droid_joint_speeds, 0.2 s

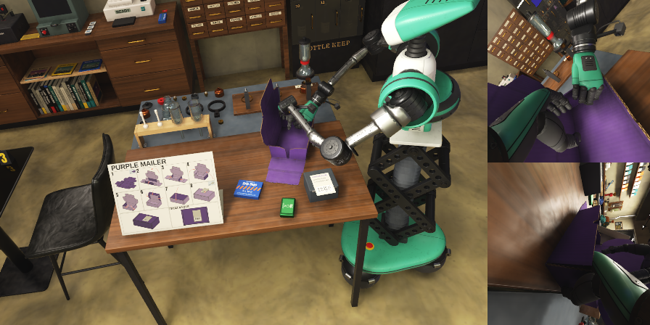R joints 60 53 -91 103 46 -18 -37, 496 -99 819, 65 -1 -76, -2 100 -3, 9, tips 13 33 125, 21 56 124, 4 58 124, -12 56 121, -27 57 109. L joints 54 25 -56 85 70 -62 -36, 519 -11 900, 11 -3 -99, -22 97 -6, 50, tips 16 -14 124, 21 -79 125, 4 -80 125, -12 -80 122, -28 -81 109. Torso joints 301. Base. Camera 82 1451 2069, 32 -66 -67, -94 -33 -12

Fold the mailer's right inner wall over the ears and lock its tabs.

[0.00, 0.00, 0.00, -0.01, 0.00, 0.01, 0.00, 1.00, 0.000, 0.000, 0.000, 0.000, 0.000, 0.000, 0.000, 0.000, 0.000, 0.000, 0.000, 0.000, 0.000, 0.000, 0.000, -0.33, 0.38, 0.04, 0.50, -0.55, 0.13, 1.32, 0.48, 0.000, 0.000, 0.000, 0.000, 0.000, 0.000, 0.000, 0.000, 0.000, 0.000, 0.000, 0.000, 0.000, 0.000, 0.000, 0.002, 0.000, 0.000, 0.00]
